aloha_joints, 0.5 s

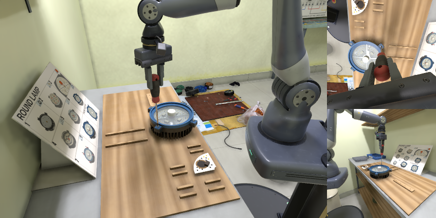R joints -8 27 72 0 81 53, 520 62 246, 0 0 -100, 72 70 0, 31. Torso joints 501. Camera 384 696 545, 15 -84 -52, -99 -16 -2
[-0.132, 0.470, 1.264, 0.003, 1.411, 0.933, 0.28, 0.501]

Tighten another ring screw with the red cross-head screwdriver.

[-0.129, 0.461, 1.285, 0.004, 1.398, 2.044, 0.20, 0.501]
